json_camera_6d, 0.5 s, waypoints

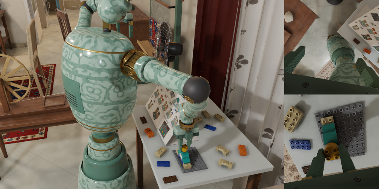R 204 253 1269, 0 87 49, 97 -11 20, 30. L -105 -369 1577, 1 87 50, 65 37 -66, 110. Base. Camera 932, -1 -87 -49
{"right": {"position": [0.204, 0.253, 1.269], "rotation": [-0.234, -0.472, 0.850, 0.972, -0.115, 0.204], "gripper": 0.030}, "left": {"position": [-0.105, -0.369, 1.577], "rotation": [0.761, -0.329, 0.560, 0.649, 0.372, -0.663], "gripper": 0.110}, "base": [0.000, 0.000, 0.000]}

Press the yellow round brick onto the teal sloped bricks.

{"right": {"position": [0.204, 0.264, 1.276], "rotation": [-0.237, -0.472, 0.849, 0.972, -0.117, 0.206], "gripper": 0.000}, "left": {"position": [-0.105, -0.369, 1.577], "rotation": [0.761, -0.329, 0.560, 0.649, 0.373, -0.663], "gripper": 0.110}, "base": [0.000, 0.000, 0.000]}
